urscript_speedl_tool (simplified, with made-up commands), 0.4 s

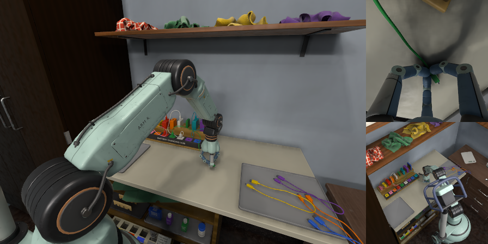R 137 549 712, 0 100 -1, 89 0 -46, 4, tips 0 -2 132, 13 8 132, -11 6 131. Base. Camera 551, 0 40 92, 100 0 0

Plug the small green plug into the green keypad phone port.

speedl(in_tool([0.000, 0.000, -0.058, 0.00, 0.00, 0.00]), a=5)
rq_move(255)
set_thumb([0.000, 0.003, -0.002])
set_index([0.000, 0.000, 0.000])
set_middle([0.000, 0.000, 0.000])
set_base([0.000, 0.000, 0.000])
